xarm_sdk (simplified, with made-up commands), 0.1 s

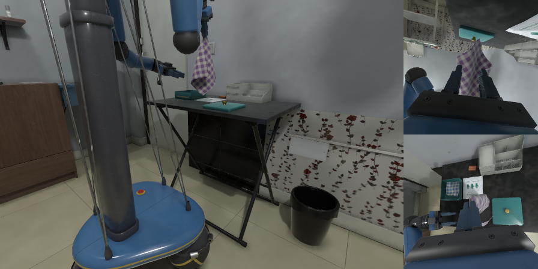R 446 -26 1109, 56 23 -80, 16 -97 -17, 2. L 405 127 902, 11 -95 -28, 99 11 0, 39. Base. Camera -420 -717 922, 73 60 -31, 64 -77 0
right.set_servo_cartesian([445.6, -25.8, 1109.1, -167.8, -35.4, 2.2])
right.set_gripper_position(18)
left.set_servo_cartesian([405.0, 127.0, 902.3, -179.8, 73.8, 96.4])
left.set_gripper_position(351)
base.move(0.0, 0.0, 0.0)

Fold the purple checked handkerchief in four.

right.set_gripper_position(46)
left.set_servo_cartesian([404.7, 126.9, 902.4, -179.8, 73.8, 96.4])
base.move(0.0, -0.1, 0.0)
